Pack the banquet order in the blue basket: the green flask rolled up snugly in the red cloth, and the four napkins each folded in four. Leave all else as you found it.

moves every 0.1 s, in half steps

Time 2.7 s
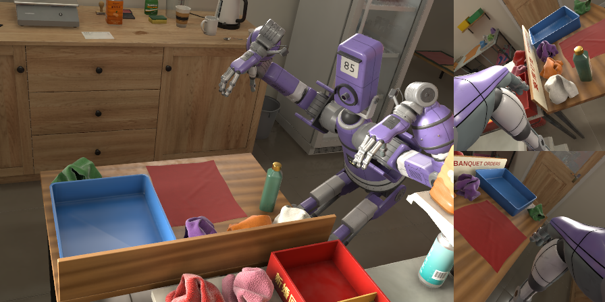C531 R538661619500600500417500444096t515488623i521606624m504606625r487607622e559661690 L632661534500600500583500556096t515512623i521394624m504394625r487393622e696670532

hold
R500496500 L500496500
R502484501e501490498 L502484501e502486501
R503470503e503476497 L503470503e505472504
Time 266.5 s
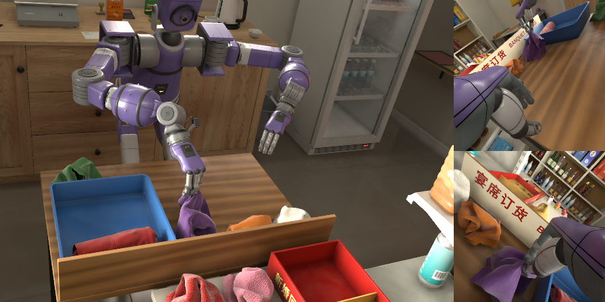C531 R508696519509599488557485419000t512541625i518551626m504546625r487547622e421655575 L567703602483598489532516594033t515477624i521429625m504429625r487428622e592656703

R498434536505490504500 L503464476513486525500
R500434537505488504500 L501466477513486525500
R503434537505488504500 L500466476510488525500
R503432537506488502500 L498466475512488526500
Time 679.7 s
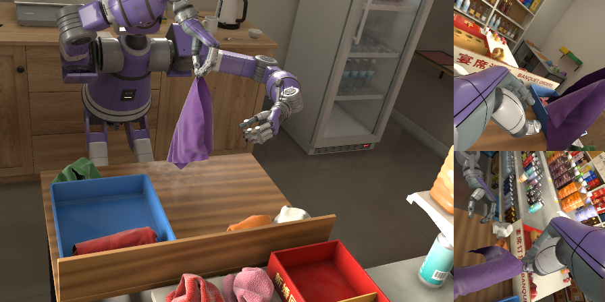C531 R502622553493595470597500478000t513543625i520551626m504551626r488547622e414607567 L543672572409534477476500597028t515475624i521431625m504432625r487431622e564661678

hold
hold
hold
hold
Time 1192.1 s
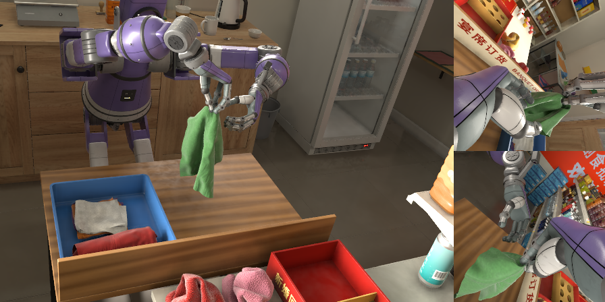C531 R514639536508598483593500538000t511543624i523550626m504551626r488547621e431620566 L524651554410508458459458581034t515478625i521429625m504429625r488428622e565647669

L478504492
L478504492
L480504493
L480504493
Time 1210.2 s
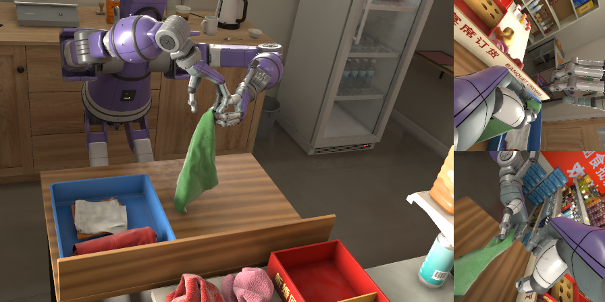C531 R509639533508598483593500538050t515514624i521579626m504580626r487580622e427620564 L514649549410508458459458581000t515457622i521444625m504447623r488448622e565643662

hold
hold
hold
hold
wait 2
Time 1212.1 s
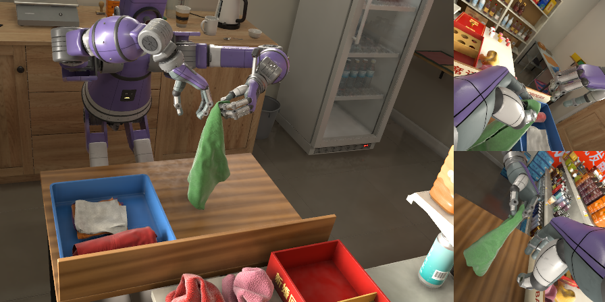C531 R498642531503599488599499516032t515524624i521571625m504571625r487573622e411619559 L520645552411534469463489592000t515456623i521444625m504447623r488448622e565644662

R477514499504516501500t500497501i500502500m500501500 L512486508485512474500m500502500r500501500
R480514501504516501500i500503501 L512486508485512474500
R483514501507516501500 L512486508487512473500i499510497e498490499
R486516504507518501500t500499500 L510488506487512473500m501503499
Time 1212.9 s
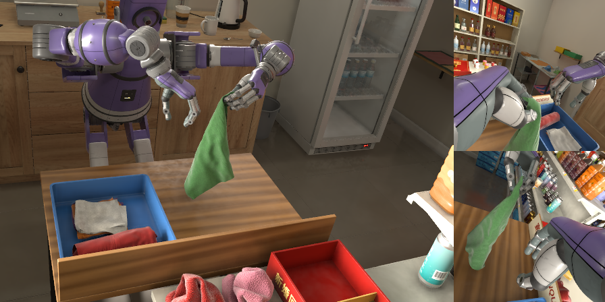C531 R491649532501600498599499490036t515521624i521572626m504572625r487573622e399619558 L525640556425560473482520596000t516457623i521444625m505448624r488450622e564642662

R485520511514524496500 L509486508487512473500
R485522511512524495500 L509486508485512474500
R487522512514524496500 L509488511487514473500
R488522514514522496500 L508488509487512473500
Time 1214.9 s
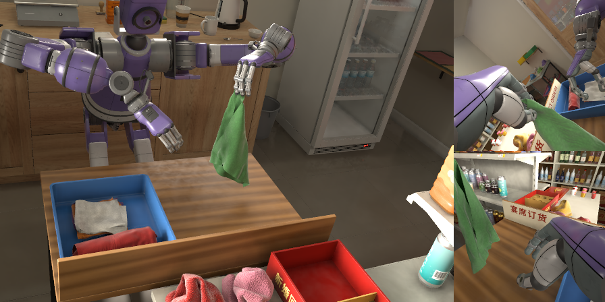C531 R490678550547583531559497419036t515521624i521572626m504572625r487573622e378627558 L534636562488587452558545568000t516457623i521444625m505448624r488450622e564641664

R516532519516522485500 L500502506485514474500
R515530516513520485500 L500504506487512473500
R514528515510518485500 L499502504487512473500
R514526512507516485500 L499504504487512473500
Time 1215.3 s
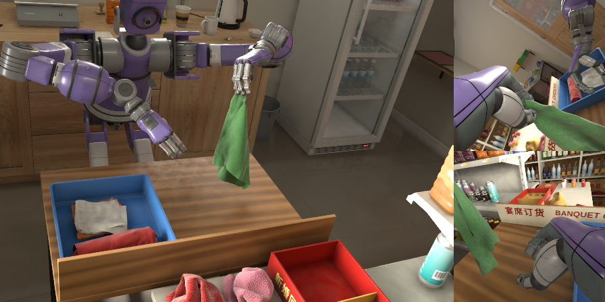C531 R493684553560574531547500412036t515521624i521572626m504572625r487573622e379635555 L534637563500583444572539558000t516457623i521444625m505448624r488450622e564641665

R514526512506514484500 L500508506485512474500
R515526513506512484500 L500510506485512474500
R515524513505512485500 L499512504487512473500
R515524513505512485500 L499512504487512473500
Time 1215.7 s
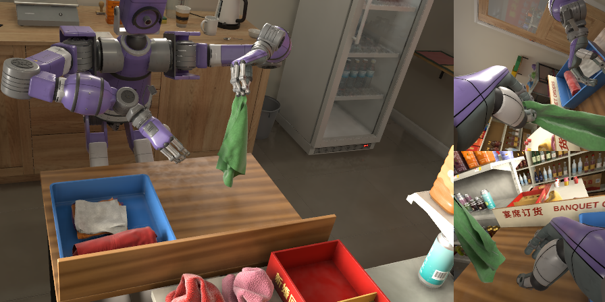C531 R497688556570566528539499408036t515521624i521572626m504572625r487573622e380647552 L534638564510576436583529548000t516457623i521444625m505448624r488450622e565643667

R516524512505512485500e518548494 L499516504487512473500
R516522512506512487500 L500518506487512475500e500506516
R515522513506512487500 L499518504487512473500e500504518
R516520512505512485500 L499518504487512473500
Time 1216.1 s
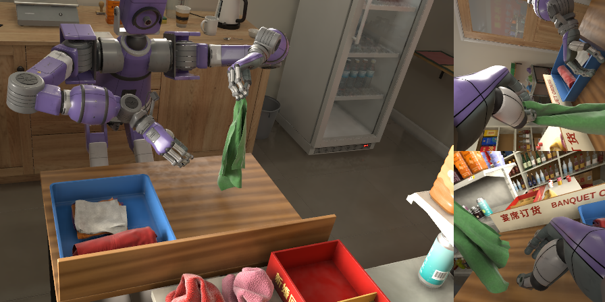C531 R500693558578558524530499405036t515521624i521572626m504572625r487573622e383657551 L535641565518566427591517538000t516457623i521444625m505448624r488450622e565644670

R518520510505512485500 L499520504487512473500
R518520510505512485500 L500522503485512474500
R516518509505512485500e518562507 L500520503487512475500
R510512506e510544506 L500514503492508485500
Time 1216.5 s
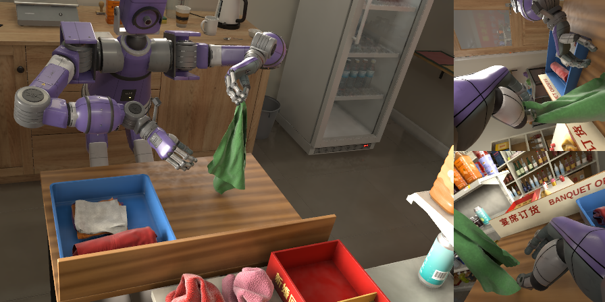C531 R504696560585549519522500402036t515521624i521572626m504572625r487573622e387668552 L535645565523555419596502529000t516457623i521444625m505448624r488450622e565646674

L499504502
hold
hold
hold
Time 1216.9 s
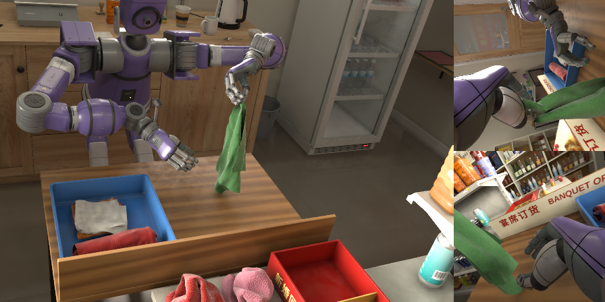C531 R505697561586547518521500402036t515521624i521572626m504572625r487573622e387671552 L535646565523553418596500528000t516457623i521444625m505448624r488450622e565646674

hold
hold
hold
hold
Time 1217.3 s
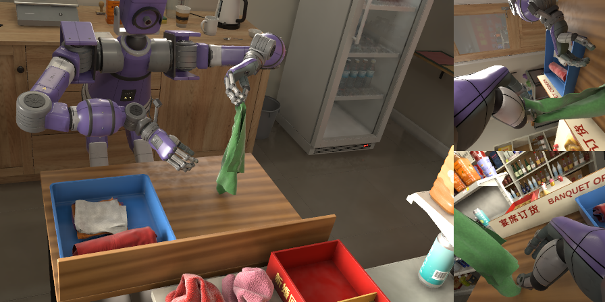C531 R505697561586547518521500402036t515521624i521572626m504572625r487573622e387671552 L535646565523553418596500528000t516457623i521444625m505448624r488450622e565646674

hold
hold
hold
hold
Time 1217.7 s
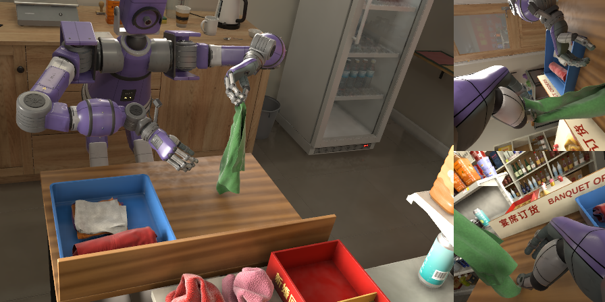C531 R505697561586547518521500402036t515521624i521572626m504572625r487573622e387671552 L535646565523553418596500528000t516457623i521444625m505448624r488450622e565646674

hold
hold
hold
hold
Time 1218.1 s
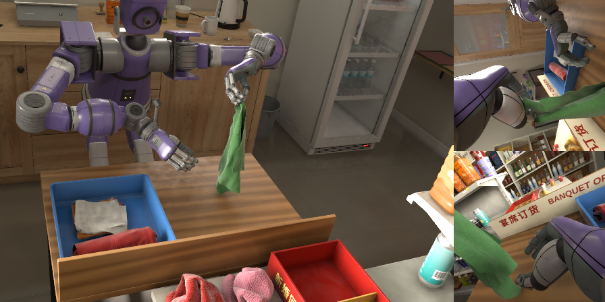C531 R505697561586547518521500402036t515521624i521572626m504572625r487573622e387671552 L535646565523553418596500528000t516457623i521444625m505448624r488450622e565646674

hold
hold
hold
hold
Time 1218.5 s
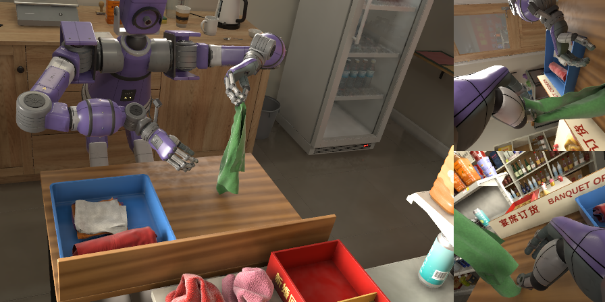C531 R505697561586547518521500402036t515521624i521572626m504572625r487573622e387671552 L535646565523553418596500528000t516457623i521444625m505448624r488450622e565646674

hold
hold
L498496499511496491500
L500494497521494481500
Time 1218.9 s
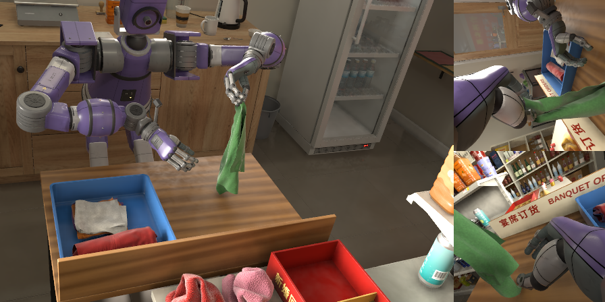C531 R505697561586547518521500402036t515521624i521572626m504572625r487573622e387671552 L535645565527556421596495529000t516457623i521444625m505448624r488450622e565646673

L498490496527492478500
L500492497530490478500
L498492499528490480500
L498492499527490478500e488456447
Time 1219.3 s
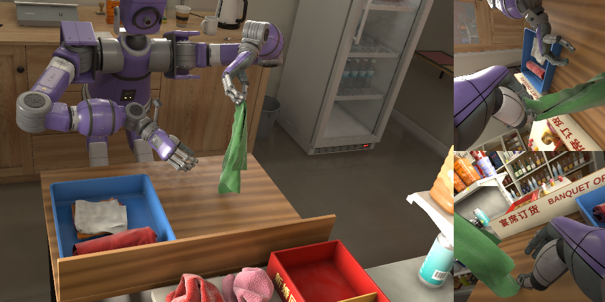C531 R505697561586547518521500402036t515521624i521572626m504572625r487573622e387671552 L535644565540565435591475532000t516457623i521444625m505448624r488450622e564639662

L500492497527490478500e485454453
L500492497528490477500
L500494497527490478500
L500492497527490478500
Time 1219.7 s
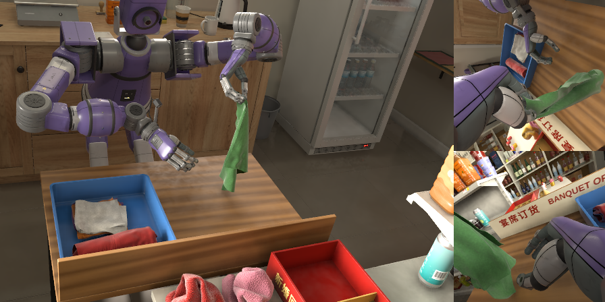C531 R505697561586547518521500402036t515521624i521572626m504572625r487573622e387671552 L536643565555568452584455531000t516457623i521444625m505448624r488450622e561630652

L500494497528490480500e477474441
L498494496528492480500
R500500500501500498500 L498496496530492478500
L500494497528490477500
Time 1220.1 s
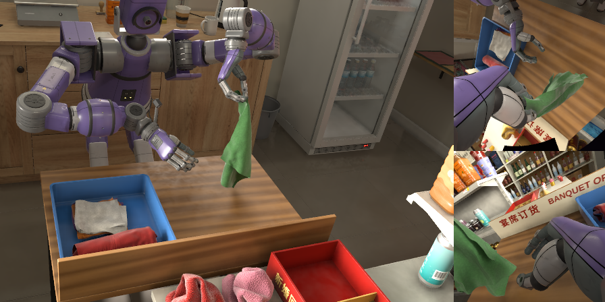C531 R505697561586547519521500402036t515521624i521572626m504572625r487573622e387671552 L536642565568567470574437525000t515456623i521444625m505448624r488450622e555624640

L498494499527490478500
L500496497526490480500
L500498497516494488500
hold
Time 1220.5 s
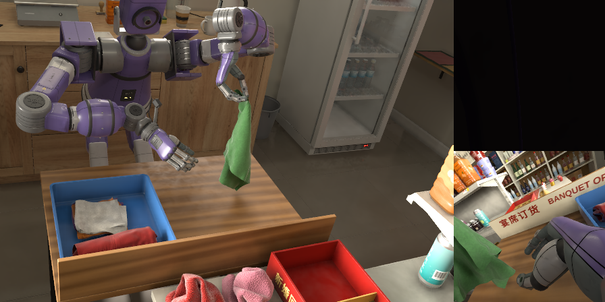C531 R505697560586547519521500402036t515521624i521572626m504572625r487573622e387671553 L537641565576562483565426519000t515456623i521444625m505448624r488450622e549620632

R500500500
hold
hold
L500500500
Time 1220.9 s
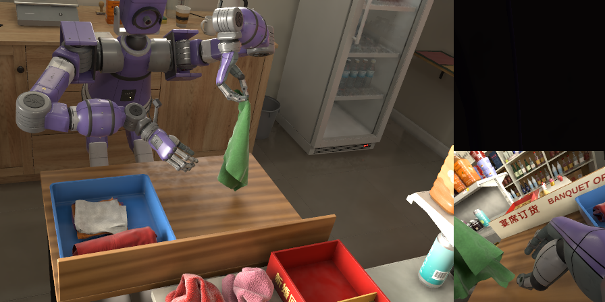C531 R505697560586547519521500402036t515521624i521572626m504572625r487573622e387671553 L537641565576562483565426519000t515456623i521444625m505448624r488450622e549619632

hold
hold
hold
hold
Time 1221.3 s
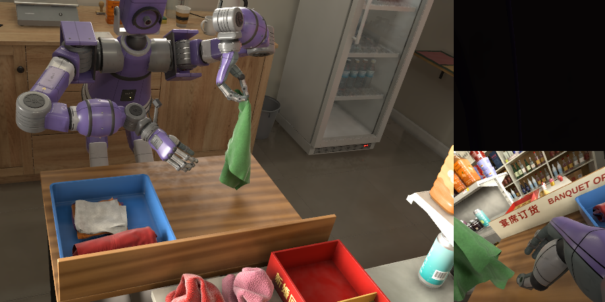C531 R505697560586547519521500402036t515521624i521572626m504572625r487573622e387671553 L537641565576562483565426519000t515456623i521444625m505448624r488450622e549619632

hold
hold
hold
hold
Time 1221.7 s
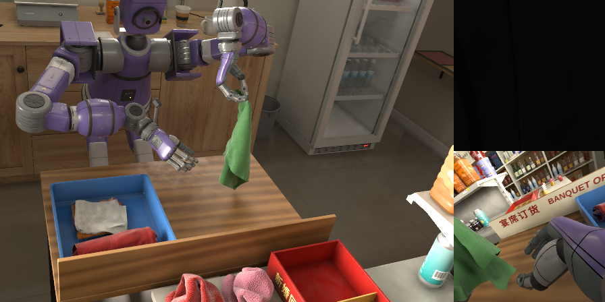C531 R505697560586547519521500402036t515521624i521572626m504572625r487573622e387671553 L537641565576562483565426519000t515456623i521444625m505448624r488450622e549619632

hold
hold
hold
hold
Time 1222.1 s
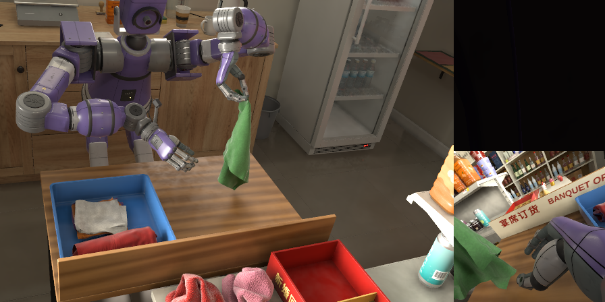C531 R505697560586547519521500402036t515521624i521572626m504572625r487573622e387671553 L537641565576562483565426519000t515456623i521444625m505448624r488450622e549619632

hold
hold
hold
hold
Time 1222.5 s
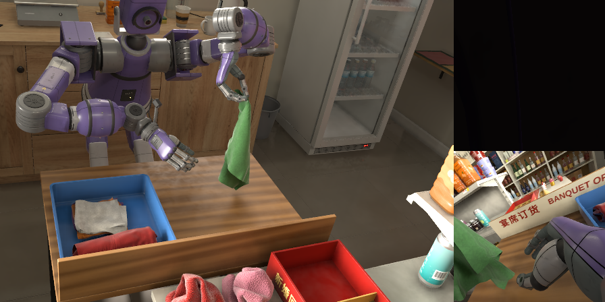C531 R505697560586547519521500402036t515521624i521572626m504572625r487573622e387671553 L537641565576562483565426519000t515456623i521444625m505448624r488450622e549619632

hold
hold
hold
hold
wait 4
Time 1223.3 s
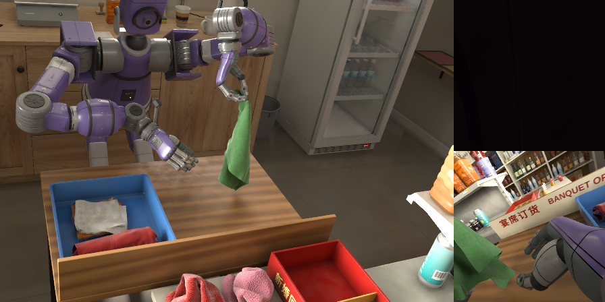C531 R505697560586547519521500402036t515521624i521572626m504572625r487573622e387671553 L537641565576562483565426519000t515456623i521444625m505448624r488450622e549619632

hold
hold
hold
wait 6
L501498498499488504500
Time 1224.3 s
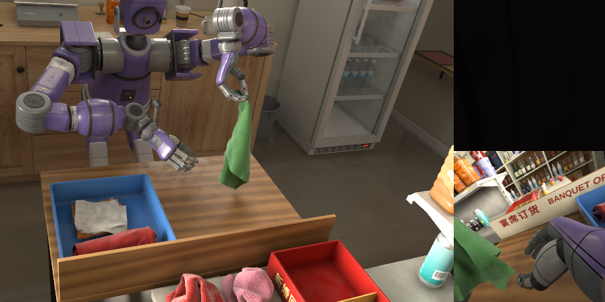C531 R505697560586547519521500402036t515521624i521572626m504572625r487573622e387671553 L537641565576562483565426519000t515456623i521444625m505448624r488450622e549619632

L503498497496476507500
L504500495495470512500
L504500495495470512500
L504498495495470512500
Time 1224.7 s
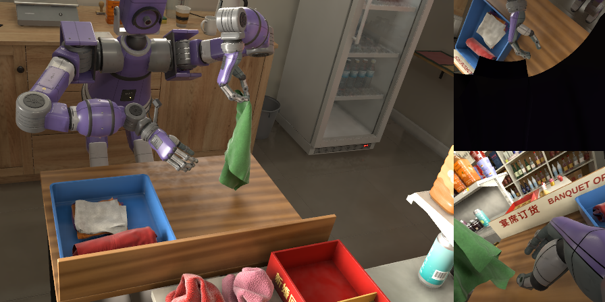C531 R505697560586547519521500402036t515521624i521572626m504572625r487573622e387671553 L537641565574567495565431533000t515456623i521444625m505448624r488450622e549619631

L504498495495470512500
L504498495495470512500
L505498497495470512500
L505500497494470510500e499496502
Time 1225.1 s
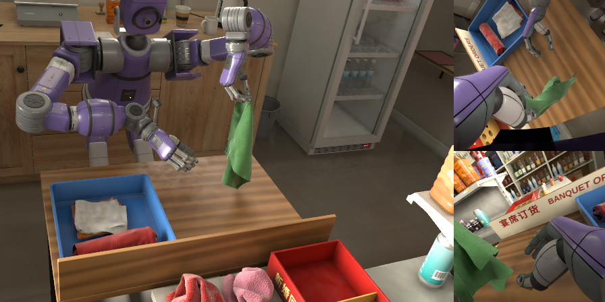C531 R505697560586547519521500402036t515521624i521572626m504572625r487573622e387671553 L538640565567573509561438549000t515456623i521444625m505448624r488450622e548620630

L505500497494470510500
L505498497495470512500
L507498498495470512500
L507498498496472510500
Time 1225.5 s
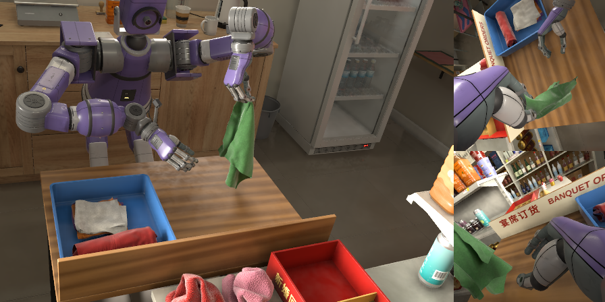C531 R505697560586547519521500402036t515521624i521572626m504572625r487573622e387671553 L539640565558579519554445564000t515456623i521444625m505448624r488450622e548619630

L507498498495470512500
L505498497495470512500
L507500498495470512500
L507500498494470510500
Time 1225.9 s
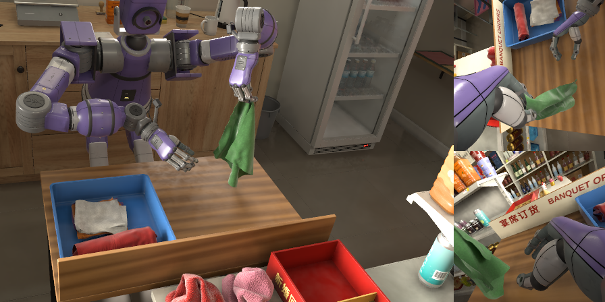C531 R505697560586547519521500402036t515521624i521572626m504572625r487573622e387671553 L540640564546584528543451576000t515456623i521444625m505448624r488450622e548620630

L506500500492470509500e504494511
L506498500492468506500
L506498500490468505500
L506500500490470505500
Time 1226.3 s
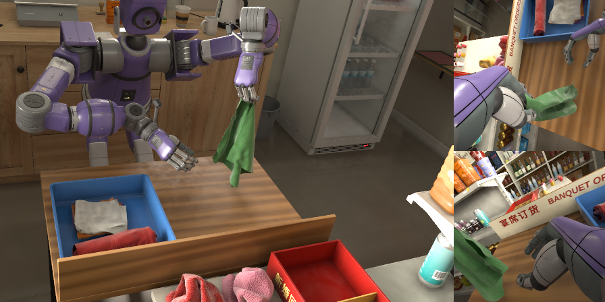C531 R505697561586547519521500402036t515521624i521572626m504572625r487573622e387671553 L540640565536588532530457585000t515456623i521444625m505448624r488450622e549619632

L507500501490470505500
L507500501490470505500
L507500501490470505500
L507502501490470505500
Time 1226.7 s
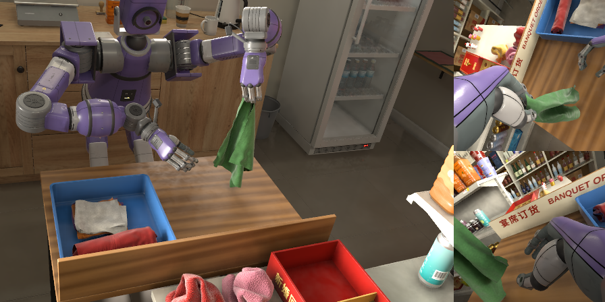C531 R505697560586547519521500402036t515521624i521572626m504572625r487573622e387671553 L541640565524591533509464593000t515457623i521444625m505448624r488450622e551620634

L507502501490468505500
L507500501490470505500
L507500501490470505500
L504502501490470505500
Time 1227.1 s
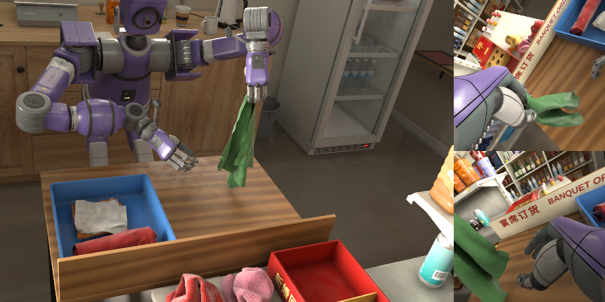C531 R505697560586547519521500402036t515521624i521572626m504572625r487573622e387671553 L542641565514594530490471595000t516457623i521444625m505448624r488450622e552621637

L506502502490468505500e505496515
L506500502490468505500
L507500504490468505500
L507502504490470505500
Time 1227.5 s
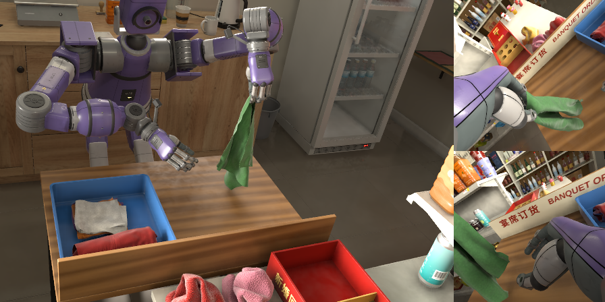C531 R504697560586547519521500402036t515521624i521572626m504572625r487573622e387671553 L543641565504596526469477592000t516456623i521444625m505448624r488450622e553621640

L506502502492472503500
L504502501495482503500
hold
L500500500
